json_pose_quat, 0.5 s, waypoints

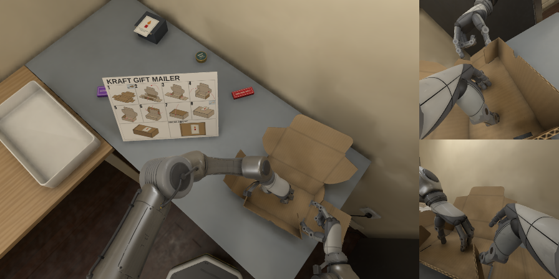R 597 -166 84, 37 61 -70, 90 -7 42, 46, tips 12 8 134, 16 94 136, 7 47 80, -11 44 72. L 626 -34 18, 0 0 -100, -1 100 0, 69, tips 12 -8 134, 25 -93 135, 7 -92 135, -11 -94 131. Base. Camera 394 119 1026, 32 16 -93, 42 -91 -2
{"right": {"position": [0.597, -0.166, 0.084], "rotation": [0.076, -0.623, -0.678, -0.383], "gripper": 0.046, "thumb": [0.012, 0.008, 0.134], "index": [0.016, 0.094, 0.136], "middle": [0.007, 0.047, 0.080], "ring": [-0.011, 0.044, 0.072]}, "left": {"position": [0.626, -0.034, 0.018], "rotation": [0.002, -0.005, 1.000, -0.002], "gripper": 0.069, "thumb": [0.012, -0.008, 0.134], "index": [0.025, -0.093, 0.135], "middle": [0.007, -0.092, 0.135], "ring": [-0.011, -0.094, 0.131]}, "base": [0.000, 0.000, 0.000]}

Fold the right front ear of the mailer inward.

{"right": {"position": [0.580, -0.128, 0.060], "rotation": [0.077, -0.624, -0.676, -0.384], "thumb": [0.012, 0.009, 0.134]}, "left": {"position": [0.625, -0.032, 0.007], "rotation": [0.000, -0.004, 1.000, -0.001], "gripper": 0.068, "thumb": [0.012, -0.009, 0.134], "index": [0.024, -0.093, 0.135], "middle": [0.007, -0.093, 0.136]}}
